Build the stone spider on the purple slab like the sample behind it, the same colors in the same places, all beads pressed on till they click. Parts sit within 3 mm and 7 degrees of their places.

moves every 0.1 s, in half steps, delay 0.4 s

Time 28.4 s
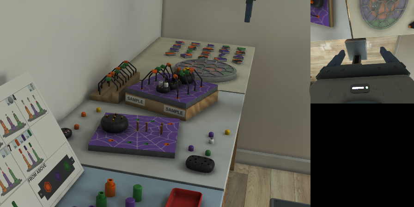C522 R596587707501600499523500597110e662499658

hold
B500500503
B500500510
B500500522
B500500535
R499500498 B500500547
B500500556
R499500498 B500500564
B500500571
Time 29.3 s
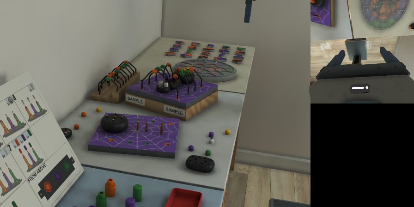C522 R595587705501600499521500598110e662499657

R499500498 B500500578
B500500583
B500500587
B500500588
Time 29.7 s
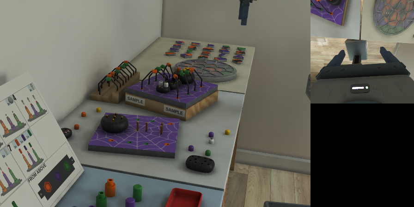C522 R587587689501600499506500600110e660499652

B500500588
B500500586
B500500584
B500500579
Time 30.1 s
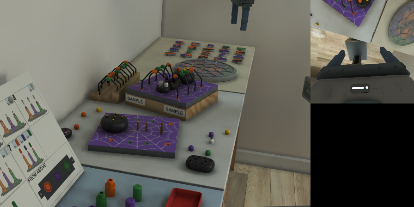C522 R579587664501600500484500599110e659499644

B500500572
B500500564
B500500555
R501500502 B500500546
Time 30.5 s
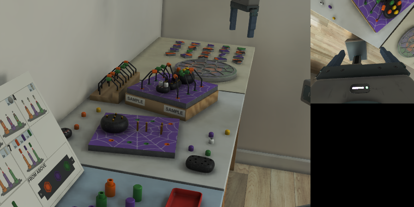C522 R578587635501600500461500592110e660499635

B500500535
R499500503 B500500524
B500500512
R499500503 B505500503
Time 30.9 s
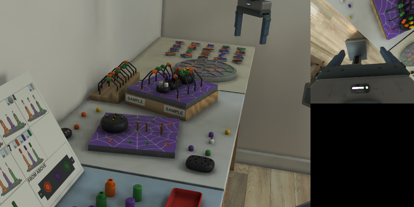C522 R582587614501600500445500583110e663499628

B517500499
B533500499
B548500499
B558500500
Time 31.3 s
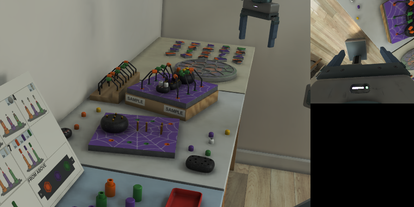C522 R584587605501600500439500579110e664499626

B563500500
B563500500
B558500500
B549500500
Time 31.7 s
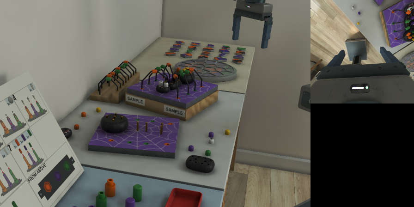C522 R576587599501600500439500579110e655499619

B535500501
B519500501
B507500497
B503500488
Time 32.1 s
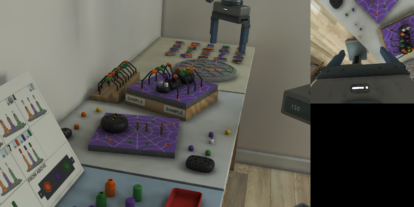C522 R556587584501600500439500579110e636499604

B506500474
B511500459
R496500502 B516499447
B519499437
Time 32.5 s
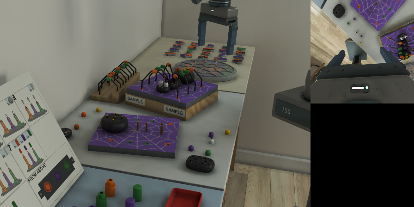C522 R548587578501600500439500579110e628499598

B521499429
B523498423
B525498417
B525498415
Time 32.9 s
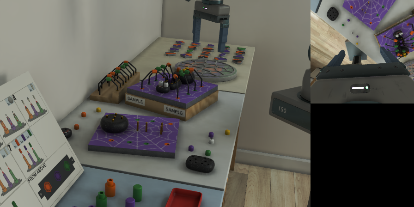C522 R542587587501600500446500584110e623499599

B525498417
R501500502 B524498419
R501500502 B523498423
B521498430
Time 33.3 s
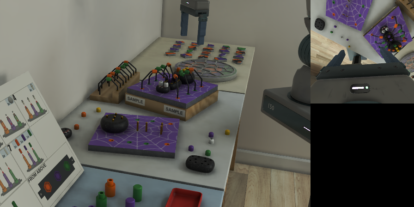C522 R531587607501600500465500594110e613499602

B518499439
B515499450
B512499462
R501500497 B508499474
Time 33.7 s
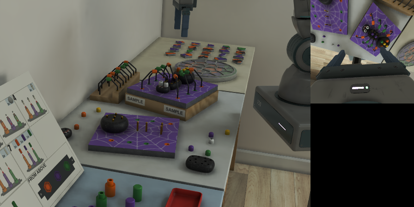C522 R524587632501600500487500599110e603499608

B504499488
R500498496
hold
hold
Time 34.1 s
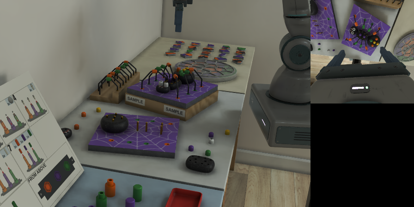C522 R522587649501600499502501600110e597499614

hold
R502490487 B500500500
R503484473500502500500
R508500443500504500500
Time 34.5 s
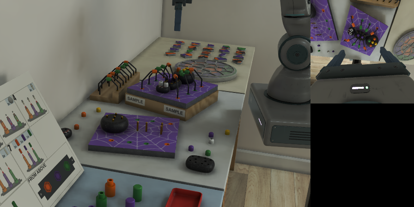C522 R522587650501600500504500600110e596499614

R509526417500506500500
R512548393500506500500
R514556380500508500500
R516560375500508500500
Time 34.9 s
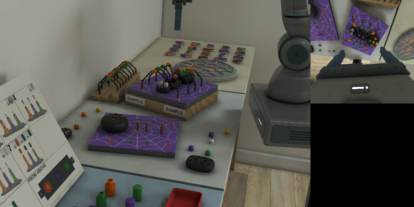C522 R523586648501600500505500600110e598498613

R516560375500508500462
R516560375498508501500
R516560375498510501500
R516560375498510501500
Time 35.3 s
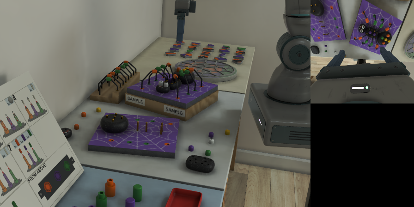C522 R525593629501600500509500600110e602497610

R516560375499508498500
R516560375499508498500
R514560376498508501500
R516560375498508501500
